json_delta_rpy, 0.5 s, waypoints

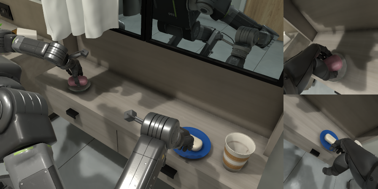R 422 -456 101, 0 0 -100, 100 0 0, 66, tips 15 6 124, 21 87 125, 4 87 125, -13 87 121, -27 90 109. L 573 113 50, 11 -14 -98, -76 -65 1, 50, tips 14 -14 124, 21 -78 125, 4 -79 125, -12 -79 122, -28 -90 109. Camera -18 -652 688, 65 45 -61, 59 -81 2

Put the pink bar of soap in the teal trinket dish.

{"right": {"position": {"x": 0.0, "y": -0.1, "z": 0.0}, "thumb": {"thumb_x": 0.0, "thumb_y": 0.1, "thumb_z": 0.0}, "index": {"index_x": -0.1, "index_y": 0.4, "index_z": 0.0}, "middle": {"middle_x": 0.0, "middle_y": 0.2, "middle_z": 0.0}, "ring": {"ring_x": 0.0, "ring_y": 0.0, "ring_z": -0.1}, "little": {"little_x": -0.1, "little_y": 0.7, "little_z": -0.6}}, "left": {"position": {"x": 0.9, "y": 0.1, "z": -6.4}, "grip": 0.37, "thumb": {"thumb_x": 0.7, "thumb_y": -16.0, "thumb_z": -2.0}, "index": {"index_x": 0.3, "index_y": 7.9, "index_z": -0.9}, "middle": {"middle_x": 0.2, "middle_y": 6.1, "middle_z": -1.1}, "ring": {"ring_x": -0.4, "ring_y": 2.5, "ring_z": 0.2}, "little": {"little_x": 0.1, "little_y": -0.1, "little_z": 0.1}}}
